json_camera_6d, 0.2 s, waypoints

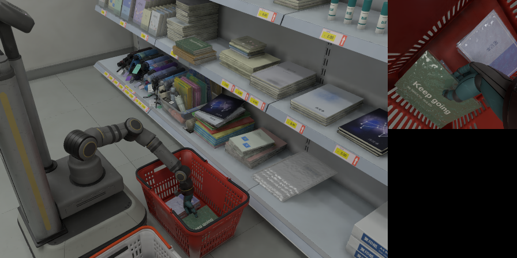R 6 414 1681, 53 80 -26, -32 48 82, 19, tips 13 26 104, 18 59 105, 4 55 106. Base. Camera 1378, 0 -83 -56
{"arm": {"position": [0.006, 0.414, 1.681], "rotation": [-0.784, 0.354, -0.510, -0.318, 0.477, 0.819], "gripper": 0.019, "thumb": [0.013, 0.026, 0.104], "index": [0.018, 0.059, 0.105], "middle": [0.004, 0.055, 0.106]}, "base": [0.000, 0.000, 0.000]}

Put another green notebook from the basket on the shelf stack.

{"arm": {"position": [0.006, 0.413, 1.679], "rotation": [-0.784, 0.353, -0.510, -0.314, 0.484, 0.817], "gripper": 0.005, "thumb": [0.014, 0.037, 0.100], "index": [0.018, 0.051, 0.103], "middle": [0.004, 0.051, 0.104]}, "base": [0.000, 0.000, 0.000]}
